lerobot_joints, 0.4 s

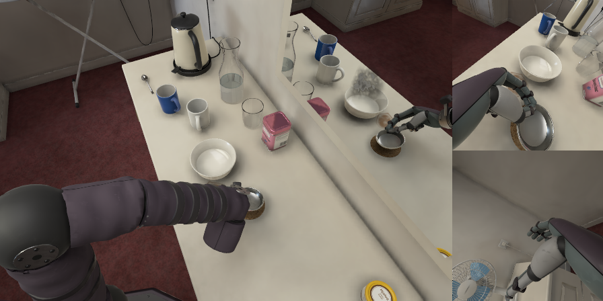R joints 16 19 -19 112 117 60 -54, 632 -289 171, 58 81 9, 81 -57 -12, 114, tips 15 -24 137, 21 109 141, 4 109 141, -13 110 136, -28 111 118. L joints 85 -11 32 130 108 -47 12, 218 607 46, 31 66 -68, 95 -15 29, 0, tips 15 -37 139, 23 -45 140, 7 -47 140, -10 -36 57, -23 -35 52. Torso joints 337. Camera 353 266 796, -25 52 -82, 93 37 -5
{"right_j1.pos": 16.3, "right_j2.pos": 18.8, "right_j3.pos": -18.9, "right_j4.pos": 112.3, "right_j5.pos": 116.7, "right_j6.pos": 60.4, "right_j7.pos": -53.6, "right_grip.pos": 100, "right_thumb_x.pos": 15.1, "right_thumb_y.pos": -24.4, "right_thumb_z.pos": 137.4, "right_index_x.pos": 21.1, "right_index_y.pos": 109.2, "right_index_z.pos": 140.6, "right_middle_x.pos": 3.9, "right_middle_y.pos": 109.5, "right_middle_z.pos": 140.5, "right_ring_x.pos": -12.6, "right_ring_y.pos": 110.0, "right_ring_z.pos": 135.9, "right_little_x.pos": -28.1, "right_little_y.pos": 111.1, "right_little_z.pos": 118.1, "left_j1.pos": 85.2, "left_j2.pos": -11.2, "left_j3.pos": 32.1, "left_j4.pos": 129.7, "left_j5.pos": 108.0, "left_j6.pos": -46.8, "left_j7.pos": 11.7, "left_grip.pos": 0, "left_thumb_x.pos": 15.2, "left_thumb_y.pos": -36.9, "left_thumb_z.pos": 139.0, "left_index_x.pos": 22.7, "left_index_y.pos": -45.1, "left_index_z.pos": 139.6, "left_middle_x.pos": 7.0, "left_middle_y.pos": -47.4, "left_middle_z.pos": 140.3, "left_ring_x.pos": -9.8, "left_ring_y.pos": -36.5, "left_ring_z.pos": 57.3, "left_little_x.pos": -23.3, "left_little_y.pos": -35.3, "left_little_z.pos": 51.6, "t1.pos": 336.6}

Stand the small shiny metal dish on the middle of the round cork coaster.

{"right_j1.pos": 16.3, "right_j2.pos": 18.8, "right_j3.pos": -18.9, "right_j4.pos": 112.3, "right_j5.pos": 116.7, "right_j6.pos": 60.4, "right_j7.pos": -53.6, "right_grip.pos": 100, "right_thumb_x.pos": 15.1, "right_thumb_y.pos": -24.4, "right_thumb_z.pos": 137.4, "right_index_x.pos": 21.1, "right_index_y.pos": 109.2, "right_index_z.pos": 140.6, "right_middle_x.pos": 3.9, "right_middle_y.pos": 109.5, "right_middle_z.pos": 140.5, "right_ring_x.pos": -12.6, "right_ring_y.pos": 110.0, "right_ring_z.pos": 135.9, "right_little_x.pos": -28.1, "right_little_y.pos": 111.1, "right_little_z.pos": 118.2, "left_j1.pos": 85.4, "left_j2.pos": -8.3, "left_j3.pos": 33.3, "left_j4.pos": 130.2, "left_j5.pos": 103.9, "left_j6.pos": -47.6, "left_j7.pos": 16.8, "left_grip.pos": 0, "left_thumb_x.pos": 15.0, "left_thumb_y.pos": -49.9, "left_thumb_z.pos": 134.6, "left_index_x.pos": 21.1, "left_index_y.pos": -39.4, "left_index_z.pos": 136.7, "left_middle_x.pos": 5.9, "left_middle_y.pos": -39.0, "left_middle_z.pos": 135.9, "left_ring_x.pos": -9.8, "left_ring_y.pos": -36.6, "left_ring_z.pos": 57.3, "left_little_x.pos": -23.4, "left_little_y.pos": -35.3, "left_little_z.pos": 51.5, "t1.pos": 336.6}
